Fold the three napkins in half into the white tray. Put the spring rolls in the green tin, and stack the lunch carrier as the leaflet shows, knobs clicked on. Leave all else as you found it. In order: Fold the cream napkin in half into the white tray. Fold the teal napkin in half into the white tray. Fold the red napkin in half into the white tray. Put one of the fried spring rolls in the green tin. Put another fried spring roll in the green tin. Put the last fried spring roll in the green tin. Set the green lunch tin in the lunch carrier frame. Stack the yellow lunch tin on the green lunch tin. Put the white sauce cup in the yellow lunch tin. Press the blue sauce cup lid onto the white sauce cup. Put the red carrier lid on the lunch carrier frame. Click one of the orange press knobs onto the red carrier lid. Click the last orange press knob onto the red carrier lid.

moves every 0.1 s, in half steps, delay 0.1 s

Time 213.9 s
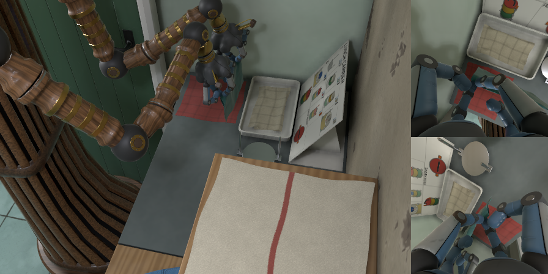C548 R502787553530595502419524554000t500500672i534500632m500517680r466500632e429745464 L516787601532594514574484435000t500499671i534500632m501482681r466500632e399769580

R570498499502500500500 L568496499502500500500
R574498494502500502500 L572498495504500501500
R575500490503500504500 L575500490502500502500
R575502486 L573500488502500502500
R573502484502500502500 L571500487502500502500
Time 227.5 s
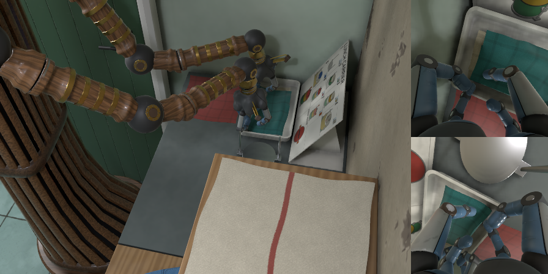C548 R527825553512599507417506555032t500476677i534500632m500527679r466500632e440734480 L540825601516597519575501434032t500525677i534500632m500473679r466500632e425758572

R488468500 L490468499
R484456502500500498500 L484456502500500498500
R480454503499500496500 L480452503
R482458502499500496500 L482458504499500496500
R486466502497500496500 L488466502497500496500
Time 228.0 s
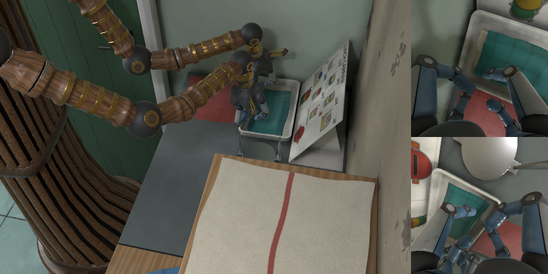C548 R524816554514599507417508555032t500476677i534500632m500527679r466500632e439736476 L537816602517597519575500434032t500525677i534500632m500473679r466500632e422760572

R492480501 L492482501
L496494501
hold
hold
Rt500492500m500508500
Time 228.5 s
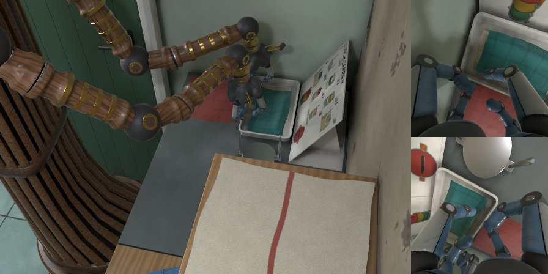C548 R522812554516599506417510555032t500476677i534500632m500527679r466500632e438737475 L536812602519597518575498434032t500525677i534500632m500473679r466500632e421760573

hold
Rt500494500
hold
hold
hold
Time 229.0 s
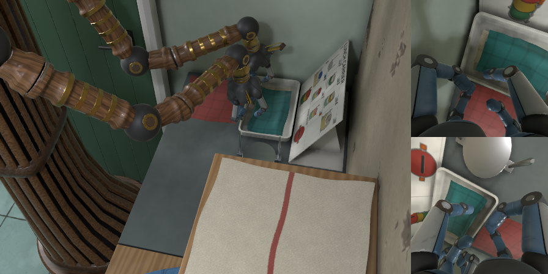C548 R522812554516599506417510555047t500468677i534500632m500535679r466500632e438737475 L536812602518597518575498434032t500525677i534500632m500473679r466500632e421760573

hold
hold
hold
Lt500507500m500493500
hold
hold
Lm500497500
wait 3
